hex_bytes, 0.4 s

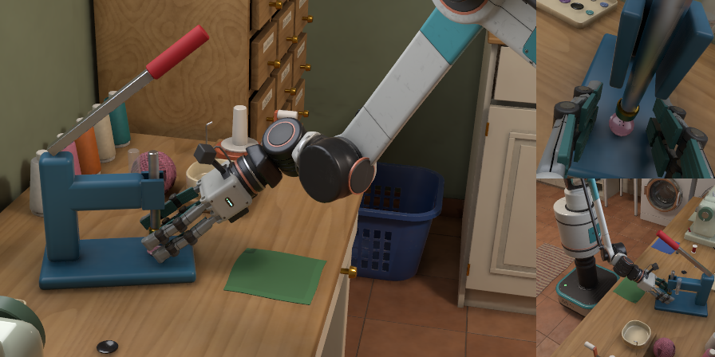R -158 677 1255, -82 56 -14, -16 0 99, 59. Camera 733, 1 42 91, 100 -2 0

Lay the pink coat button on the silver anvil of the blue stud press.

7487FA58680080080082C
